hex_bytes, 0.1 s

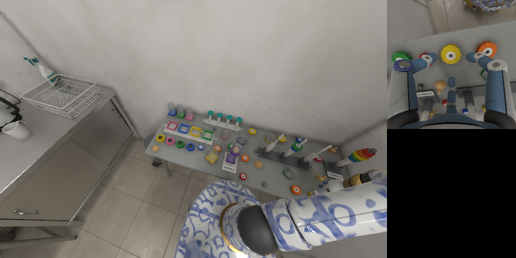R 656 728 124, 0 100 0, -53 0 85, 65, tips 0 -40 146, 35 20 147, -35 20 147. Base. Camera 1592, 0 80 59, 100 0 0

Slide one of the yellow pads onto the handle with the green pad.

8067F187E8008008008B0800800800800800800800800800800800800
